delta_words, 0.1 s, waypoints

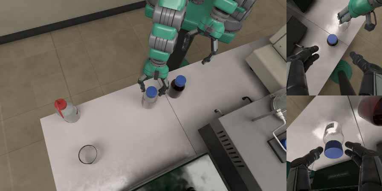R 90 680 315, -4 94 -34, 99 0 -12, 56, tips 0 -38 146, 12 35 146, -12 35 146. L 252 562 430, -24 91 -34, -81 0 58, 79, tips 0 49 145, 12 -47 146, -12 -48 146. Camera 815, 7 92 39, 100 -7 0

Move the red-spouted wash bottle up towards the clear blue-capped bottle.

R up 6 away 2 cw 1 open 2t500498500i500503500m500503500 L right 0 open 1t500500500i500500500m500500500
